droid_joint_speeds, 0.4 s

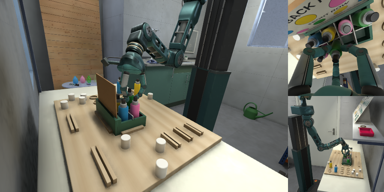R joints -31 16 103 17 -78 157, 450 261 973, 4 5 -100, -56 -83 -7, 27, tips 0 -22 152, 19 11 152, -19 11 152. Torso joints 790. Base. Camera 536 728 1158, -27 -89 -35, -96 27 8

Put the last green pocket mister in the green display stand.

[0.00, -0.04, -0.08, 0.01, 0.11, -0.04, 0.92, 0.000, 0.000, 0.000, 0.000, 0.000, 0.000, 0.000, 0.000, 0.000, 0.000, 0.000, 0.000, 0.000]
